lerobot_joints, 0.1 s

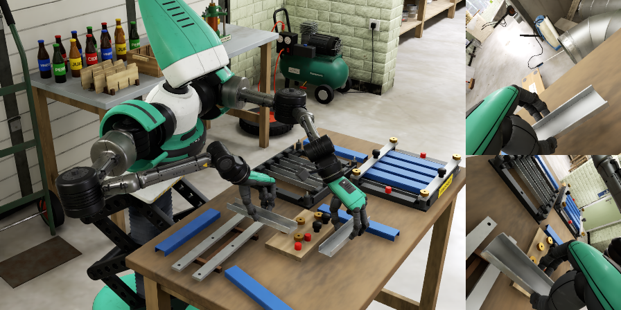R joints 105 82 -81 130 103 -57 -37, 456 -191 110, 29 -5 -96, 21 98 1, 30, tips 15 24 124, 24 69 125, 7 69 125, -10 43 56, -22 42 51. L joints 104 0 -86 61 59 -69 52, 661 -115 71, 0 0 -100, -97 23 0, 30, tips 15 -25 124, 24 -70 125, 6 -70 125, -10 -40 59, -21 -40 54. Torso joints 146. Base. Camera 987 -1389 940, -41 79 -45, 89 45 0
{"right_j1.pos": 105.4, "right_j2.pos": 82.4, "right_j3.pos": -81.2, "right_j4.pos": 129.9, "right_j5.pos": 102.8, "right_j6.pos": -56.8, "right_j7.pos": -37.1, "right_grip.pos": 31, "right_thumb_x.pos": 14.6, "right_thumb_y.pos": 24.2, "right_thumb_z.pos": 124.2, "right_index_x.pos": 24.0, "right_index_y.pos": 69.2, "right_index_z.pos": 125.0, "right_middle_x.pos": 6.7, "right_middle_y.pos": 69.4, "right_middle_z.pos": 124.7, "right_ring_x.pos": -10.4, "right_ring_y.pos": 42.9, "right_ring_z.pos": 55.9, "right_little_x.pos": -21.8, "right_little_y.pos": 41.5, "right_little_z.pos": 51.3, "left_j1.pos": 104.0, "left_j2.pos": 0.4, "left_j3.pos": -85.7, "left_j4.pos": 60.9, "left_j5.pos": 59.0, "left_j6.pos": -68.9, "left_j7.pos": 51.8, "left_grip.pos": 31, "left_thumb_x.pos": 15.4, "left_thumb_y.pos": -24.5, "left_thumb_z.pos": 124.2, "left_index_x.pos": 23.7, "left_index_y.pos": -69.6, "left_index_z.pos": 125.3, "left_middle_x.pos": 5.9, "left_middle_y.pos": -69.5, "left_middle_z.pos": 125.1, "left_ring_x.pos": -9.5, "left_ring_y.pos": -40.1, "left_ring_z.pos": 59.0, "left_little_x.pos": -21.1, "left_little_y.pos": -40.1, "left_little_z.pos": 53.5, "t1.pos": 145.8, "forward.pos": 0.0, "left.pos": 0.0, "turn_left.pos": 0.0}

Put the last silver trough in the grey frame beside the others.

{"right_j1.pos": 105.4, "right_j2.pos": 81.9, "right_j3.pos": -81.3, "right_j4.pos": 130.3, "right_j5.pos": 102.1, "right_j6.pos": -56.7, "right_j7.pos": -36.1, "right_grip.pos": 16, "right_thumb_x.pos": 17.9, "right_thumb_y.pos": 53.2, "right_thumb_z.pos": 114.9, "right_index_x.pos": 21.7, "right_index_y.pos": 54.9, "right_index_z.pos": 121.2, "right_middle_x.pos": 5.9, "right_middle_y.pos": 55.2, "right_middle_z.pos": 119.4, "right_ring_x.pos": -10.7, "right_ring_y.pos": 42.5, "right_ring_z.pos": 56.0, "right_little_x.pos": -21.0, "right_little_y.pos": 40.7, "right_little_z.pos": 52.3, "left_j1.pos": 104.5, "left_j2.pos": 12.3, "left_j3.pos": -83.6, "left_j4.pos": 75.1, "left_j5.pos": 63.2, "left_j6.pos": -68.5, "left_j7.pos": 44.0, "left_grip.pos": 16, "left_thumb_x.pos": 18.2, "left_thumb_y.pos": -53.3, "left_thumb_z.pos": 114.1, "left_index_x.pos": 22.2, "left_index_y.pos": -53.9, "left_index_z.pos": 121.2, "left_middle_x.pos": 5.4, "left_middle_y.pos": -54.8, "left_middle_z.pos": 119.3, "left_ring_x.pos": -9.6, "left_ring_y.pos": -41.1, "left_ring_z.pos": 56.9, "left_little_x.pos": -20.8, "left_little_y.pos": -40.1, "left_little_z.pos": 52.9, "t1.pos": 145.9, "forward.pos": 0.0, "left.pos": 0.0, "turn_left.pos": 0.0}
